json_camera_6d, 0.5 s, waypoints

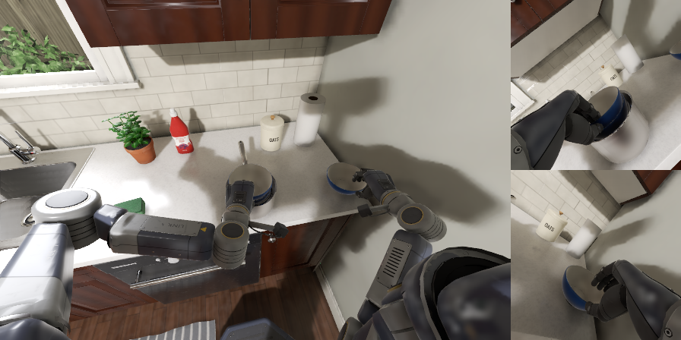R 352 56 650, -1 24 97, -1 -97 24, 32, tips 15 23 125, 21 70 126, 4 70 125, -13 71 122, -28 72 109. L -22 87 595, 3 25 97, -4 97 -25, 0, tips 15 -40 123, 21 -52 126, 4 -55 125, -12 -61 121, -28 -50 109. Camera 602, 0 -70 -71
{"right": {"position": [0.352, 0.056, 0.650], "rotation": [-1.000, 0.007, -0.008, -0.008, -0.972, 0.235], "gripper": 0.032, "thumb": [0.015, 0.023, 0.125], "index": [0.021, 0.070, 0.126], "middle": [0.004, 0.070, 0.125], "ring": [-0.013, 0.071, 0.122], "little": [-0.028, 0.072, 0.109]}, "left": {"position": [-0.022, 0.087, 0.595], "rotation": [0.999, 0.031, -0.044, -0.041, 0.967, -0.253], "gripper": 0.000, "thumb": [0.015, -0.040, 0.123], "index": [0.021, -0.052, 0.126], "middle": [0.004, -0.055, 0.125], "ring": [-0.012, -0.061, 0.121], "little": [-0.028, -0.050, 0.109]}}

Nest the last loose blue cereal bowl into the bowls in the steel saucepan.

{"right": {"position": [0.352, 0.082, 0.681], "rotation": [-1.000, 0.005, -0.009, -0.007, -0.972, 0.236], "gripper": 0.010, "thumb": [0.015, 0.034, 0.125], "index": [0.021, 0.058, 0.126], "middle": [0.004, 0.060, 0.125], "ring": [-0.013, 0.060, 0.122], "little": [-0.027, 0.061, 0.109]}, "left": {"position": [-0.022, 0.086, 0.593], "rotation": [0.999, 0.031, -0.044, -0.041, 0.967, -0.252], "gripper": 0.010, "thumb": [0.015, -0.033, 0.124], "index": [0.021, -0.062, 0.126], "middle": [0.004, -0.062, 0.125], "ring": [-0.012, -0.069, 0.121], "little": [-0.028, -0.058, 0.109]}}
